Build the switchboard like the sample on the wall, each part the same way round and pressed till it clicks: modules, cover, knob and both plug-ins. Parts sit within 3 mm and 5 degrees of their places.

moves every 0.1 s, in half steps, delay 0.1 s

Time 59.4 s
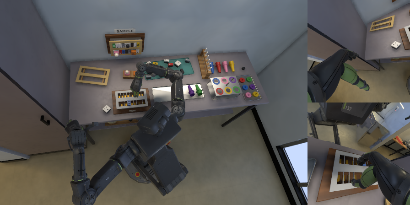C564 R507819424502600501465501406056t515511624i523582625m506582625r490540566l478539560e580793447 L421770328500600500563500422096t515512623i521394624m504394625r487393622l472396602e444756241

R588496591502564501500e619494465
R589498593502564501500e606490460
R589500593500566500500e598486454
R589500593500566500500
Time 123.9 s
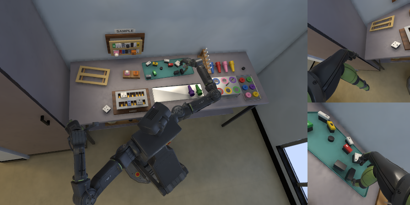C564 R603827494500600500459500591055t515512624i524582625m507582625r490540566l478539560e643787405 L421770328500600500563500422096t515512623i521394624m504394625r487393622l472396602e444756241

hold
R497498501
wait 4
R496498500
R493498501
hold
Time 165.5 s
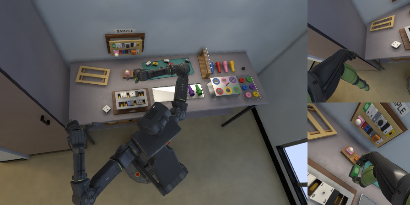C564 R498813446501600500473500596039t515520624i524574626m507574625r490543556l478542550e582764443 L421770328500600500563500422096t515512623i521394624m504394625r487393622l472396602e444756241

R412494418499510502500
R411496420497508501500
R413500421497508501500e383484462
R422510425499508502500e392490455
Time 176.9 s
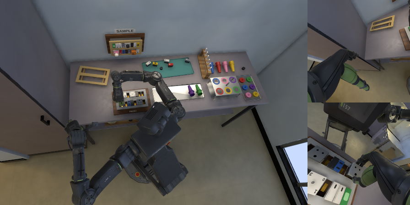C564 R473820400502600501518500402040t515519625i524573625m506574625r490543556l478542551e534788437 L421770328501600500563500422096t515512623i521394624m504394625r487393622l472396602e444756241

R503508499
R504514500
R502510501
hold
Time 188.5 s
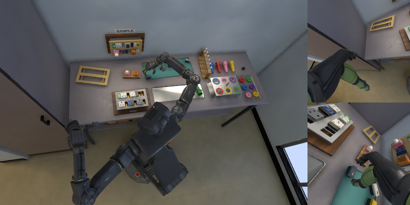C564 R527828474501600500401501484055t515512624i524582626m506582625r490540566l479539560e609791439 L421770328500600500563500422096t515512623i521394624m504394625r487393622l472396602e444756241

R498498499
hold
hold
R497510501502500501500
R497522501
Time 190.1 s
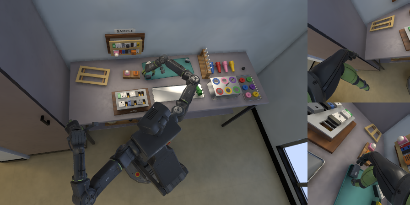C564 R526835474500600500401500484055t515512624i524582626m506582625r490540566l479539560e609793438 L421770328500600500563500422096t515512623i521394624m504394625r487393622l472396602e444756241

Rt500512500i500487500m500488500
Rt501509498i499497499m500497498
Rt503528493i498489497m500490496r500500497l500500498
Rt505544484i498481494m499482492
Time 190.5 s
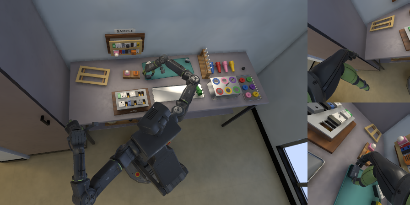C564 R526835474500600500401500484042t515516625i524573626m506573626r490540566l479539560e609793438 L421770328500600500563500422096t515512623i521394624m504394625r487393622l472396602e444756241

R500484500t505546481i498477493m499478491r500500497l501500497
R501458498t505547480i498474492m499475490r500500497
R497426494500504500500r500500497l501501497
R489402483500512500500i497474492r500500497e498470504
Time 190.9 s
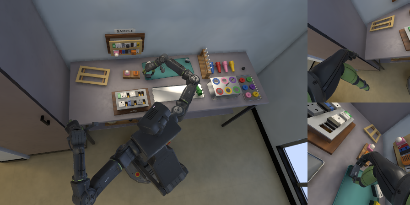C564 R526833474500600500401500484039t515520624i524574626m506574625r490540563l479539557e609792439 L421770328500600500563500422096t515512623i521394624m504394625r487393622l472396602e444756241

R471408465500530500500i494466489m500494498r500500497l500500498e500468500
R453442439500550500500t506533487i493467490m501503503r500501497l500500498e506476497
R440472424499562502500t506531488i493467490m501507505l500500498
R438486420499566502500t507534486i493468491m501506504r500501498l500501498
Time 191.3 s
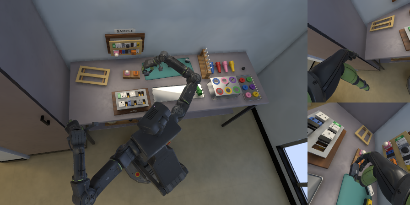C564 R520815467501600501400501506026t513526623i528578626m505556619r490540559l479540554e609787439 L421770328500600500563500422096t515512623i521394624m504394625r487393622l472396602e444756241

R435492421499566502500t507537484i493467490m501504502
R433494420496568503500t506535486r499501499l500501499
R432494418496570503500t506533487m500503502l500501499
R432494415499572502500t505534486i495465489m500504503r500501499
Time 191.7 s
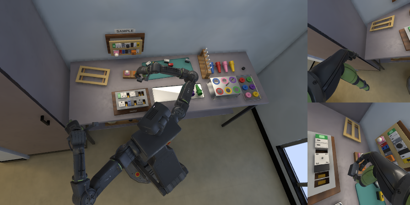C564 R507813449500600500415500552028t515526623i525579626m506559621r490541557l479541552e601783442 L421770328500600500563500422096t515512623i521394624m504394625r487393622l472396602e444756241

R430494414499574502500t505536485i496464489m501503503r500502499e342456517
R427496410497576501500t505538483i496463488e331442500
R431504412497574501500t505540482i496463487m501502502e330430475
R450522436500554500500t504538483i495466489m500503502e378436466
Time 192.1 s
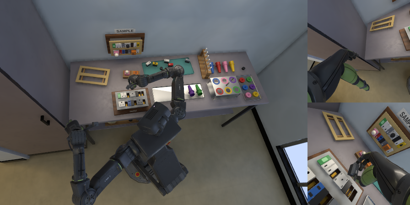C564 R491812431500600500454500589028t516525623i525579626m506558621r490543556l478541551e569774446 L421770328500600500563500422096t515512623i521394624m504394625r487393622l472396602e444756241

R475538467500530500500t504537484i496465489m500504503e437458474
R495534488499512502500t505536485i495468490m501505503e475482487
Rt505535485i495466489m501505503
Rt506534486i494468490
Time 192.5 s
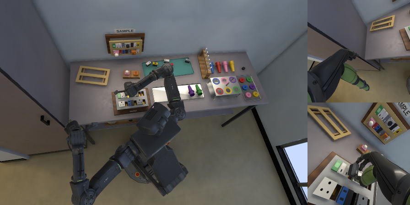C564 R484818422500600500480500598028t514526623i526579626m505559621r490543556l478541551e552765441 L420770327501600500563500422096t515512623i521394624m504394625r487393622l472396602e444756241

R500498500t505528490m501508504
Rt504523493i496469492m501511505
Rt503524492
Ri496470492m501508504
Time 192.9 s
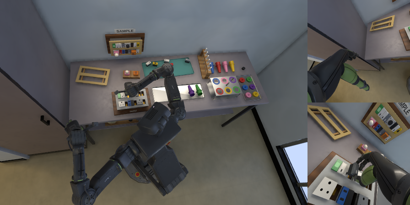C564 R484818422499600500480500598029t516526623i525579626m506559622r490543556l478541551e552765441 L421770328500600500563500422096t515512623i521394624m504394625r487393622l472396602e444756241

Rt504526491m501503502
Rt504528490i495470491m501501501
hold
Rt504528490
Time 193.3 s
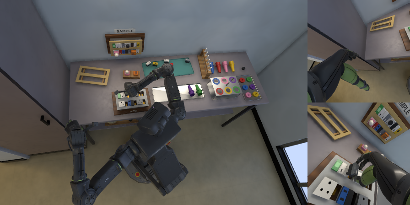C564 R484818422499600500480500598031t515525624i526578626m506564624r490543556l478541551e552765441 L421770328501600500563500422096t515512623i521394624m504394625r487393622l472396602e444756241

R504498500
hold
R504498502500502500500
hold
hold
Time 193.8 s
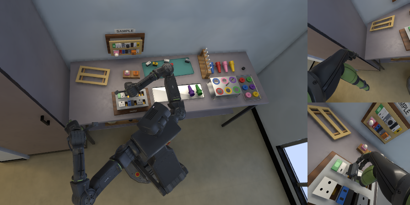C564 R484818422499600500480500598031t515525624i526578626m506564624r490543556l478541551e552765441 L421770328501600500563500422096t515512623i521394624m504394625r487393622l472396602e444756241

Rt504525492i495475494m501504502
Rt504520494i495478495m501505502
Rt504517496i495480496m501506503
Rt503514496i496482496m501507502
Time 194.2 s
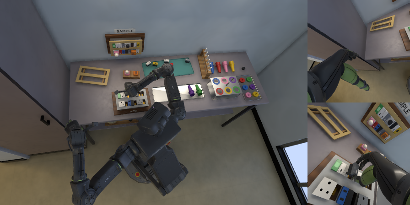C564 R484818422500600500481500598032t517525624i525579626m506564624r490543556l478541551e552765441 L421770328501600500563500422096t515512623i521394624m504394625r487393622l472396602e444756241

Rt501512497i497483497
Rt500511497i498484497
Rt500510498i498483497
Rt500510498i498482496
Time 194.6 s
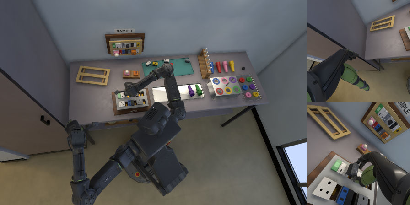C564 R484818422500600500480500598035t517523624i524579626m506567624r490543556l478541551e552765441 L421770328501600500563500422096t515512623i521394624m504394625r487393622l472396602e444756241

R502500501499500502500t501509498
R503502499497504510500i498484497e506490497
R502502496497510519500e514482498
R504502497498514521500t501512498i498487498
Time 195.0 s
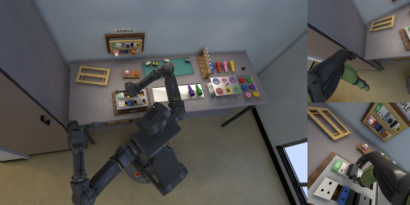C564 R484819421495600499483500598037t516520624i524576625m506569625r490543556l478541551e553764441 L421770328501600500563500422096t515512623i521394624m504394625r487393622l472396602e444756241

R504504497496512521500
R502504496497506514500
hold
R502502501
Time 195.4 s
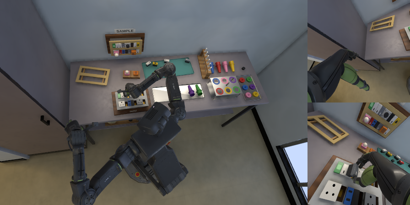C564 R484820421482598498490500599037t515520624i524576626m506569625r490543556l478541551e556764441 L421770328500600500563500422096t515512623i521394624m504394625r487393622l472396602e444756241

R502508501
R502510501
R504510502
R504512502t502513498
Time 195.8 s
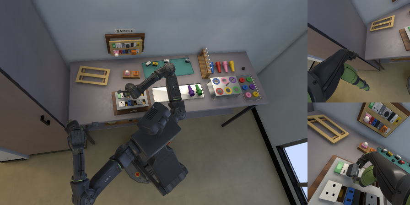C564 R484821421482598498490500599037t515520624i523576626m506569625r490543556l478541551e555765442 L421770327501600500563500422096t515512623i521394624m504394625r487393622l472396602e444756241

R502514501t502515497i499486497m500500501
R499518502t502517496i499485497m500499500
R497520501t503518496
R497520501
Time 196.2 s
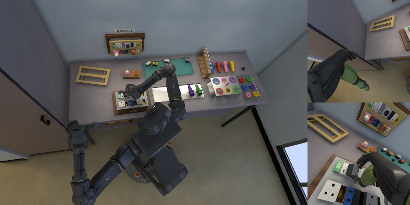C564 R484823421482598499490499599037t514520624i524575625m506569625r490543556l478541551e555766442 L421770327500600500563500422096t515512623i521394624m504394625r487393622l472396602e444756241

R496520500
R499494502t505516497i498486498m500495498
R502484501500500500500
hold
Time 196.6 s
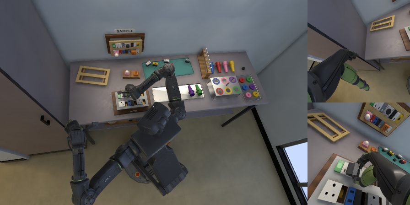C564 R484823421482598498489500599035t515521624i524576626m506566624r490543556l478541551e555767442 L421770328501600500563499422096t515512623i521394624m504394625r487393622l472396602e444756241

hold
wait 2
R500496500t502519496i499484497m500499500
R500494500t502523494i498481496m500497499
R502486501t503523494
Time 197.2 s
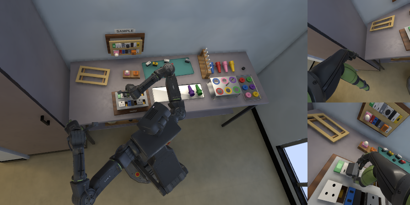C564 R484823421482598498490500599034t515521624i524576626m506564623r490543556l478541551e555767442 L421770328501600500563500422096t515512623i521394624m504394625r487393622l472396602e444756241

R502474501t504525494i498478495m499496499
R502452501498500499500
R503436499
R503450499500500500500
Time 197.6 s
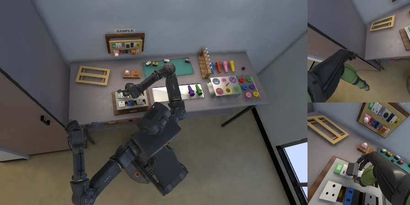C564 R484820421483598498490500599031t514523624i524576626m506560622r490543556l478541551e556764441 L421770328501600500563500422096t515512623i521394624m504394625r487393622l472396602e444756241

R502474501
hold
R502498501
Rt506524493
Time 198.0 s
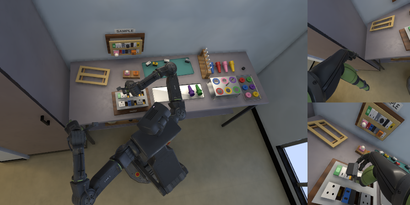C564 R484811421483599498490500599030t514523624i525576626m505559622r490543556l478541551e557761441 L421770327501600500563500422096t515512623i521394624m504394625r487393622l472396602e444756241

hold
hold
R511482510500502500500
R523470525501506503500
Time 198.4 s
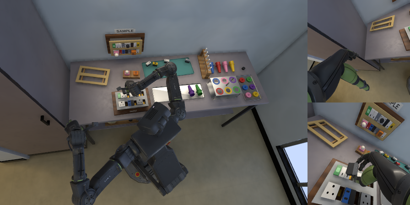C564 R484811421483599498490500599030t514523624i525577626m505559622r490543556l478541551e557761441 L421770327501600500563500422096t515512623i521394624m504394625r487393622l472396602e444756241

R547486553499512506500e566502512
R570510582500518509500e596522518
R582524594499522511500t507524493i496477494e612534515
R582528594499522511500
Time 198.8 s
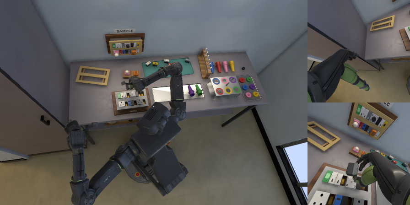C564 R492809432479598500498500600030t514523624i525577626m505559622r490543556l478541551e570762443 L421770327501600500563500422096t515512623i521394624m504394625r487393622l472396602e444756241

R580528593502522510500
R581526596503522508500
R580526593503522508500
R580526593503522511500t503524493e592536475
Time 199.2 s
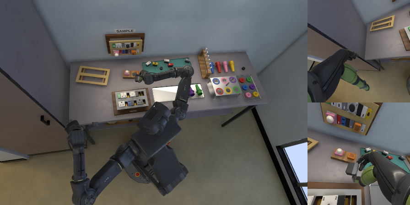C564 R509815452472596504515500599030t517523624i524577626m505559622r490543556l478541551e593772443 L421770328501600500563500422096t515512623i521394624m504394625r487393622l472396602e444756241

R582528594503522511500e583532471
R580528593504522509500e569530471
R576532589504520509500
R569538581504518509500
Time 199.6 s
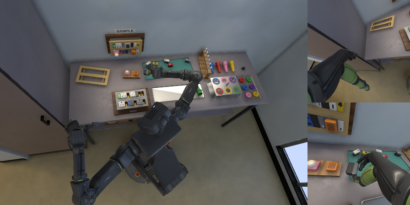C564 R526821473466593511530500595030t516523624i524577626m505559622r490543556l478541551e611780437 L421770328500600500563500422096t515512623i521394624m504394625r487393622l472396602e444756241

R547548556502514505500
R522550527502508501500
R505530507
R499508502
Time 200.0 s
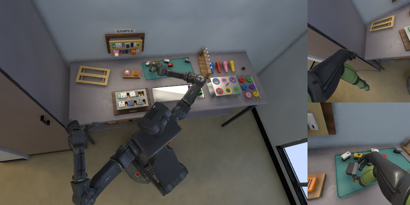C564 R537831485463592515540500592030t516523624i524577626m505559622r490543556l478541551e618784434 L421770328500600500563500422096t515512623i521394624m504394625r487393622l472396602e444756241

R498500499
Rt503524493
hold
R500498500
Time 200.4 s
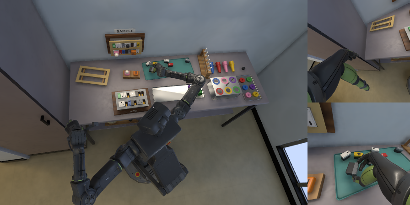C564 R537832485464592516540500592030t516523624i524577626m505559622r490543556l478541551e618785434 L421770328500600500563500422096t515512623i521394624m504394625r487393622l472396602e444756241

hold
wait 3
R498498499
hold
hold
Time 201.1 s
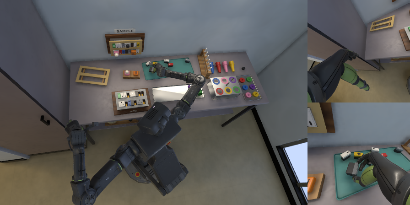C564 R537832485464592516540500592030t515523624i524577626m505559622r490543556l478541551e618785434 L421770328500600500563500422096t515512623i521394624m504394625r487393622l472396602e444756241

hold
R501500503494500503500
R501502503481500510500
R503504504471500512500
R502504505468498513500
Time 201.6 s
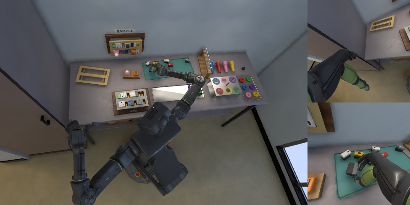C564 R537833485461591510540507591030t515523624i524577626m505559622r490543556l478541551e618785433 L421770328500600500563500422096t515512623i521394624m504394625r487393622l472396602e444756241

R502504505469498516500
R502504505469500516500
R502504505468500513500t503523494
R500504504468498513500
